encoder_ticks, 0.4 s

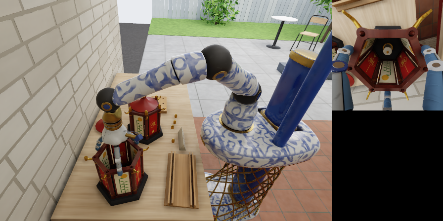R joints -36 51 -39 78 32 63 -42, 601 119 193, 0 -2 -100, 82 58 -1, 142, tips 0 -87 144, 74 42 145, -75 43 144. Torso joints 592. Base. Camera 523 616 765, -16 -79 -60, -99 16 4
1643,2624,1608,2931,2408,2766,1566,142,0,-87,144,74,42,145,-75,43,144,592,0,0,2048

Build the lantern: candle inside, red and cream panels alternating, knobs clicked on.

1644,2625,1610,2935,2408,2760,1564,142,0,-90,142,76,44,143,-78,45,142,592,0,0,2048
